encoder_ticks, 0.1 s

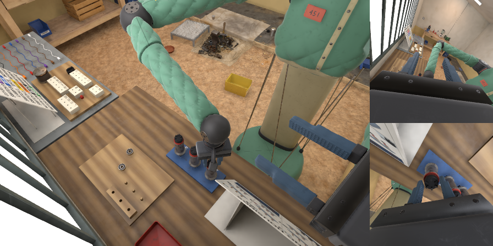R joints 83 38 -103 111 -102 76 -150, 686 -91 145, -1 0 -100, 71 -70 0, 40. L joints 57 9 -5 88 -75 97 158, 839 94 637, -18 -98 -10, -95 15 26, 60. Torso joints 820. Base. Camera 1029 100 888, -45 -41 -79, -62 78 -5
2991,2481,881,3310,888,2916,337,40,2692,2155,1996,3048,1191,3147,3846,60,820,0,0,2048

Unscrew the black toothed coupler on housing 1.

2978,2483,895,3311,882,2924,637,40,2692,2155,1996,3048,1191,3147,3845,60,821,0,0,2048
